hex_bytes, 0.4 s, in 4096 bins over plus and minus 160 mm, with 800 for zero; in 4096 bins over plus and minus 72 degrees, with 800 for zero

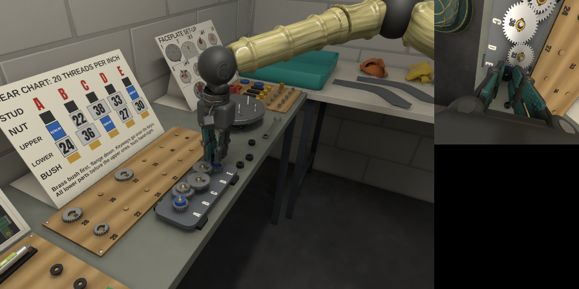R 2 438 657, 0 100 0, -87 0 49, 19. Camera 509, 1 53 85, 100 -1 0

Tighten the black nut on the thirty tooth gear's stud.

8078077F58047FACF3FFF
